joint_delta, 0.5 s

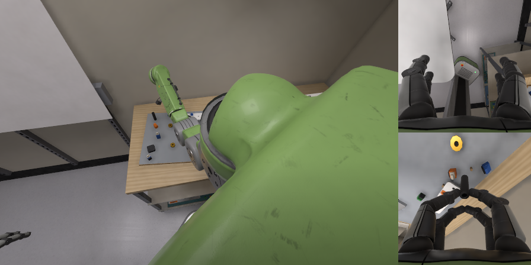R joints 29 38 7 65 117 132 110, 552 -523 132, -4 -25 -97, 98 -20 1, 12, tips 18 -14 146, 18 14 146, -18 6 143, -18 -6 143. L joints 16 -3 73 48 107 163 -148, 515 322 201, 0 0 -100, 52 -85 0, 126, tips 18 74 147, 18 -74 147, -18 -74 147, -18 74 147. Torso joints 806. Base. Head -56 55. Camera 75 -60 782, 32 -48 -82, -83 -56 0

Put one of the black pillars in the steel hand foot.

R607246702687323731193488t500512494i500483493m500492496r500509496 L500502497500501499501500 B500500500
